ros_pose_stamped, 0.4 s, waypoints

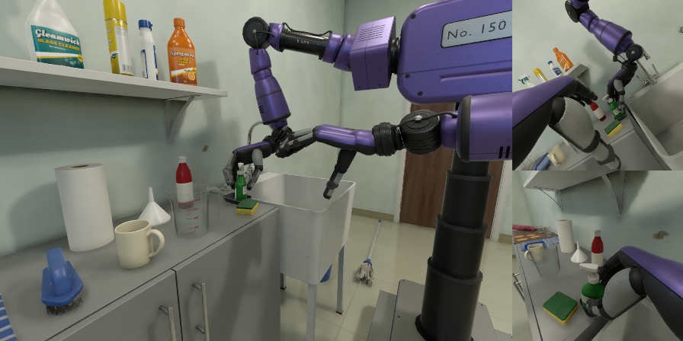R 406 -780 944, 58 20 -79, 51 -84 16, 43, tips 26 45 218, 37 116 219, 7 114 219, -22 110 213, -48 113 191. L 432 -465 1032, 0 -64 -77, 0 77 -64, 168, tips 26 19 216, 37 -182 218, 7 -183 219, -22 -184 213, -49 -181 180. Camera 1169 -153 1193, -80 -57 -19, -58 82 -2
right_pose: {position: {x: 0.4059, y: -0.7802, z: 0.9436}, orientation: {x: -0.905, y: -0.279, z: -0.322, w: 0.009}}
right_gripper: {position: 0.0434}
right_thumb: {thumb_x: 0.0258, thumb_y: 0.0455, thumb_z: 0.2177}
right_index: {index_x: 0.0369, index_y: 0.1164, index_z: 0.2187}
right_middle: {middle_x: 0.0069, middle_y: 0.1137, middle_z: 0.2190}
right_ring: {ring_x: -0.0217, ring_y: 0.1098, ring_z: 0.2128}
right_little: {little_x: -0.0484, little_y: 0.1134, little_z: 0.1910}
left_pose: {position: {x: 0.4324, y: -0.4647, z: 1.0323}, orientation: {x: -0.001, y: 0.940, z: -0.340, w: 0.000}}
left_gripper: {position: 0.1680}
left_thumb: {thumb_x: 0.0263, thumb_y: 0.0185, thumb_z: 0.2162}
left_index: {index_x: 0.0368, index_y: -0.1824, index_z: 0.2183}
left_middle: {middle_x: 0.0070, middle_y: -0.1830, middle_z: 0.2192}
left_ring: {ring_x: -0.0219, ring_y: -0.1839, ring_z: 0.2128}
left_little: {little_x: -0.0491, little_y: -0.1808, little_z: 0.1800}

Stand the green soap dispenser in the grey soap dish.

right_pose: {position: {x: 0.3999, y: -0.7297, z: 0.9430}, orientation: {x: -0.883, y: -0.338, z: -0.323, w: 0.036}}
right_gripper: {position: 0.0285}
right_thumb: {thumb_x: 0.0270, thumb_y: 0.0606, thumb_z: 0.2145}
right_index: {index_x: 0.0367, index_y: 0.1091, index_z: 0.2169}
right_middle: {middle_x: 0.0071, middle_y: 0.1074, middle_z: 0.2170}
right_little: {little_x: -0.0483, little_y: 0.1139, little_z: 0.1910}
left_pose: {position: {x: 0.4323, y: -0.4646, z: 1.0326}, orientation: {x: -0.001, y: 0.940, z: -0.341, w: 0.000}}
left_thumb: {thumb_x: 0.0262, thumb_y: 0.0185, thumb_z: 0.2162}
left_index: {index_x: 0.0369, index_y: -0.1823, index_z: 0.2183}
left_middle: {middle_x: 0.0069, middle_y: -0.1829, middle_z: 0.2193}
